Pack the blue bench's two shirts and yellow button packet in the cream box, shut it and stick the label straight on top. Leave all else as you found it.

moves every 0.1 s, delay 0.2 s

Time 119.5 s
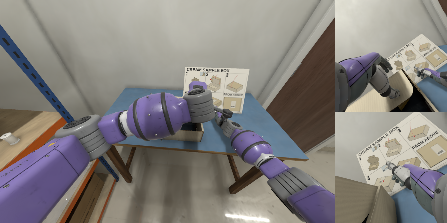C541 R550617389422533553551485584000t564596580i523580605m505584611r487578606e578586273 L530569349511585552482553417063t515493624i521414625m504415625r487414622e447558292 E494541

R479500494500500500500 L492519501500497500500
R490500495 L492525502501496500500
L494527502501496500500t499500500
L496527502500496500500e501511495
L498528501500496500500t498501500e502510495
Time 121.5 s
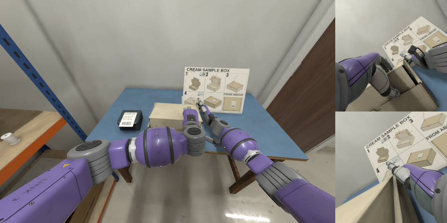C541 R539617389422534553550485585000t564596580i523580605m505584611r487579606e575588272 L526601347505585552492552415064t515494624i521415625m504415625r487417622e447573285 E494541

L500500496494500500500t500503500i500497500m500497500r500497500
L500501496495500501500t500504500i500497500m500496500r500496500
L500504496496500501500t500508500i500490500m500491500r500488500
L500508495498500500500t500508500i500488500m500488500r501485499
R504496504r500499500 L499514494i500490500m500489500r501485498
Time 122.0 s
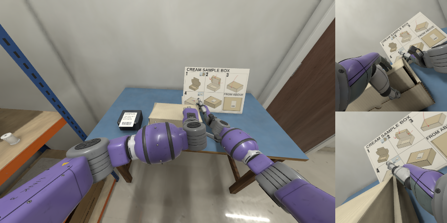C541 R539617389422534553551485585000t564596580i523580605m505584611r487577605e575588272 L526601345504590544491544410074t514498624i521410625m504409625r487412622e447572285 E494541

R509491511 L499518495t501502500i500495499r500495499
R516478511501499499500r499500500 L499519496i500499500r500501500
R522465503501498497500r500502500 L499520498i500501500r500504501e500505496
R520467496503496494500 L499519499i500502501m500502501e500504497
R511482492506492491500 L500516499i500503501m500503501
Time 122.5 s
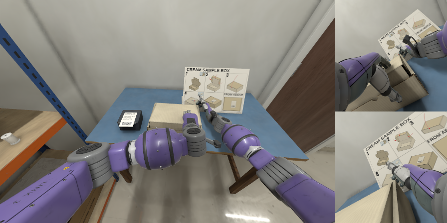C541 R543611392422534552550483585000t564596580i523580605m505584611r487577605e583581275 L526608342504590543491543410094t515505624i521396624m504396625r488399621e447576283 E494541

R502494491508490488500 L500512499i500504501m500504501
R500498492508489487500 L500505500
R500499494506492491500 L500502500i500504500m500505500
R500500497503496496500 Li500504500
Lm500506500
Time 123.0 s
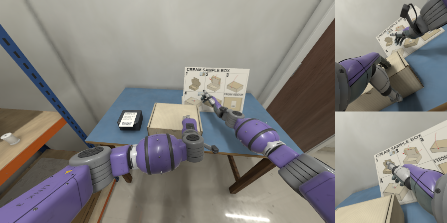C541 R547604388422543545533467588000t564596580i523580605m505584611r487578605e588578273 L526613342504590543491543410092t515505624i521399625m504398625r488401622e447578281 E494541

Li500504501
Lt500499500i500505501m500504501
R500499498502497497500 L499490498t500493500i500508500m500506500r500506500
R500499495505493492500 L498475494t500488500i500513500m500511500r500512500
R500499492508491488500 L487470493503500500500t500487500i500512500m500512500r500512500e485492505
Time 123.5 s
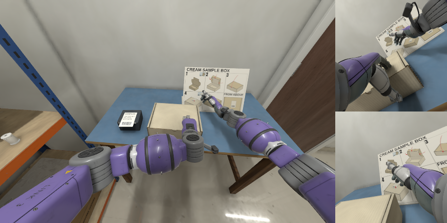C541 R547604387422545544529464589000t564596580i523580605m505584611r487578605e588578273 L526613342504590543491543410089t515505624i521402625m504400625r488401622e447578282 E494541

R499500491509490487500 L470478493507499500500t500488500i500513500m500512500r500512500e469495500
R498500491508489487500 L456491495510498500500t500488500i500512500m500512500r500512500e457500493
R498499491508489487500 L450501497511499499500t500489500i500512500m500512500r500512500e453503486
R499499491508489487500 L447508498512499499500t500490500i500510500m500512500r500512500e450504481
R499499491508489487500 L447509498513499500500t500491500i500505500m500510500r500505500e453503478
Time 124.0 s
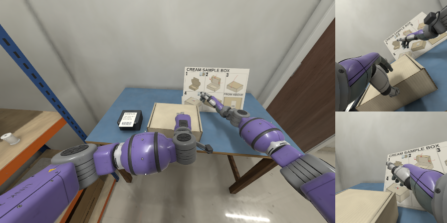C541 R547604382426556537503448585000t564596580i523580605m505584611r487578605e589577273 L512603339504585552493552415048t515485624i521424625m504420625r488421622e430576280 E494541

R499499491508489487500 L448509498513498500500t500498500i500503500m500505500r500505500e456501475
R499499491508489487500 L448509499512498499500t500497500m500503500e459499473
R499500491508489487500 L448509499512499499500i500502500m500501500e462497473
R498500491508489487500 L447510499512499500500t500491498i500506499m500503499e465496473
R498499491508489487500 L447509499513499500500t500498500i500501500m500501500e469495473
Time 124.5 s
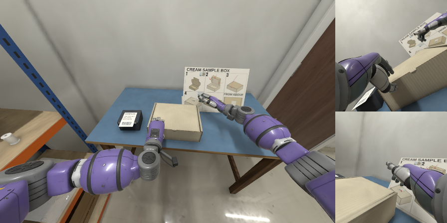C541 R547604378433567533476439576000t564596580i523580605m505584611r487578605e591575273 L487606339504572569495569428030t515477624i521432625m504431625r488431622e411576270 E494541

R499499491508489488500 L449509499513498499500i500499500e474495475
R499500490508489488500 L449509499512498499500e478495477
R499500490508489487500 L447510499512498500500e481494478
R498499492507491488500 L452508499512499500500e486495483
R499499493506492490500 L459508499510499499500e491497487
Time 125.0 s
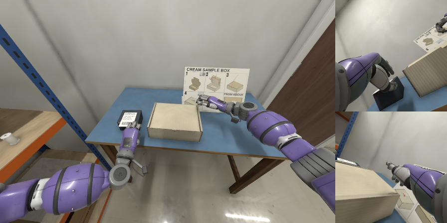C541 R546604372446578531445439556000t564596580i523580605m505584611r487578605e594571274 L456610339502553585498585447025t515473624i521433625m504433625r488432622e392573254 E494541

R499501495504494494500 L474505500507499499500
R500499498502497497500 L488502500
L498501500
hold
hold
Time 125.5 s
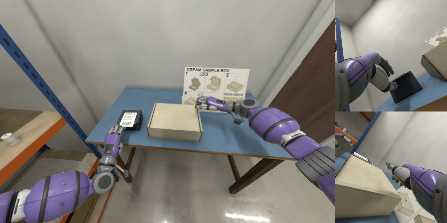C541 R546604370453582532431443545000t564596580i523580605m505584611r487578605e595569274 L441613339502542591499591458025t515473624i521433625m504433625r488432622e390572250 E494541

L500500505
L500500513
L500499519
R500501500 L500499520
L500500519
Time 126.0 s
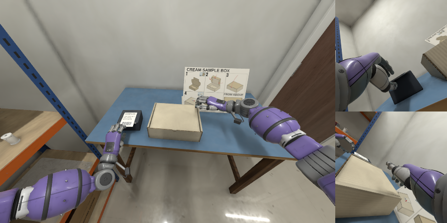C541 R546604370453582532432443545000t564596580i523580605m505584611r487578605e595569274 L441613344502542591500591458025t515473624i521433625m504433625r488432622e391573253 E494541

L500500519
L500500514
L500500506
L500500501
hold
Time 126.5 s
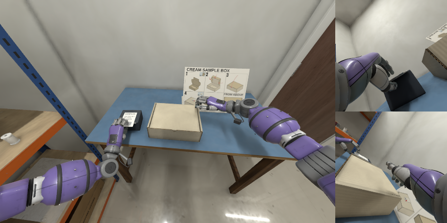C541 R546604370453582532432443545000t564596580i523580605m505584611r487578605e595569274 L441613352502542591500591458025t515473624i521433625m504433625r488432622e394574256 E494541

Lt500499500r500501500
Lt500495500i500504500m500505500r500505500
hold
Lt500495500i500504500m500505500r500505500
Lt500496500i500505500m500505500r500505500
Lt500496500m500505500r500505500
Lt500496500i500505500m500505500r500505500
